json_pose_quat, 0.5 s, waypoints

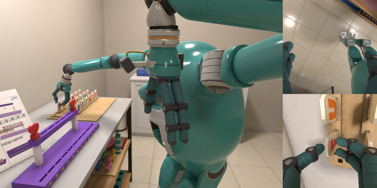R 542 -641 77, 33 -16 -93, -83 41 -37, 20, tips 0 -19 145, 12 19 146, -12 18 147. L 272 354 325, 0 0 -100, 0 -100 0, 126, tips 0 75 145, 12 -74 147, -12 -74 147. Base. Camera 431 703 488, -31 -91 -27, -95 32 0
{"right": {"position": [0.542, -0.641, 0.077], "rotation": [0.101, -0.517, 0.835, -0.159], "gripper": 0.020, "thumb": [0.000, -0.019, 0.145], "index": [0.012, 0.019, 0.146], "middle": [-0.012, 0.018, 0.147]}, "left": {"position": [0.272, 0.354, 0.325], "rotation": [0.000, 1.000, 0.001, 0.000], "gripper": 0.126, "thumb": [0.000, 0.075, 0.145], "index": [0.012, -0.074, 0.147], "middle": [-0.012, -0.074, 0.147]}, "base": [0.000, 0.000, 0.000]}

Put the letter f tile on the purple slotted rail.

{"right": {"position": [0.543, -0.641, 0.077], "gripper": 0.004, "thumb": [0.000, -0.009, 0.145], "index": [0.012, 0.012, 0.146], "middle": [-0.012, 0.009, 0.147]}}
